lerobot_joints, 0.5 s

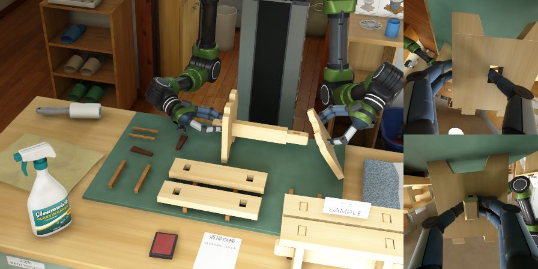R joints 13 -4 112 72 -67 -164, 493 -80 98, 0 98 -21, -100 0 0, 15, tips 0 -15 145, 12 17 146, -12 17 146. L joints 26 12 123 41 -98 -140, 515 240 148, 11 -79 -60, 90 34 -28, 57, tips 0 37 144, 12 -37 146, -12 -37 146. Torso joints 559. Base. Camera 1877 193 1058, -79 -19 -58, -24 97 2
{"right_j1.pos": 12.9, "right_j2.pos": -3.7, "right_j3.pos": 111.9, "right_j4.pos": 71.5, "right_j5.pos": -67.4, "right_j6.pos": -163.7, "right_grip.pos": 12, "right_thumb_x.pos": 0.0, "right_thumb_y.pos": -15.5, "right_thumb_z.pos": 144.8, "right_index_x.pos": 11.5, "right_index_y.pos": 17.2, "right_index_z.pos": 146.5, "right_middle_x.pos": -11.5, "right_middle_y.pos": 17.0, "right_middle_z.pos": 146.3, "left_j1.pos": 26.5, "left_j2.pos": 11.6, "left_j3.pos": 122.6, "left_j4.pos": 40.7, "left_j5.pos": -98.2, "left_j6.pos": -140.2, "left_grip.pos": 45, "left_thumb_x.pos": 0.0, "left_thumb_y.pos": 37.2, "left_thumb_z.pos": 144.5, "left_index_x.pos": 11.5, "left_index_y.pos": -37.1, "left_index_z.pos": 146.3, "left_middle_x.pos": -11.5, "left_middle_y.pos": -37.0, "left_middle_z.pos": 146.4, "t1.pos": 558.5, "forward.pos": 0.0, "left.pos": 0.0, "turn_left.pos": 0.0}

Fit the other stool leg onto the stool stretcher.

{"right_j1.pos": 12.8, "right_j2.pos": -3.6, "right_j3.pos": 111.7, "right_j4.pos": 71.4, "right_j5.pos": -67.4, "right_j6.pos": -163.8, "right_grip.pos": 0, "right_thumb_x.pos": 0.0, "right_thumb_y.pos": 9.7, "right_thumb_z.pos": 132.6, "right_index_x.pos": 11.5, "right_index_y.pos": -6.0, "right_index_z.pos": 136.2, "right_middle_x.pos": -11.5, "right_middle_y.pos": -6.8, "right_middle_z.pos": 134.7, "left_j1.pos": 37.0, "left_j2.pos": 1.1, "left_j3.pos": 109.4, "left_j4.pos": 80.6, "left_j5.pos": -89.8, "left_j6.pos": -164.5, "left_grip.pos": 33, "left_thumb_x.pos": 0.0, "left_thumb_y.pos": 8.1, "left_thumb_z.pos": 136.4, "left_index_x.pos": 11.5, "left_index_y.pos": -12.4, "left_index_z.pos": 140.4, "left_middle_x.pos": -11.5, "left_middle_y.pos": -12.4, "left_middle_z.pos": 141.3, "t1.pos": 558.4, "forward.pos": 0.0, "left.pos": 0.1, "turn_left.pos": 0.0}
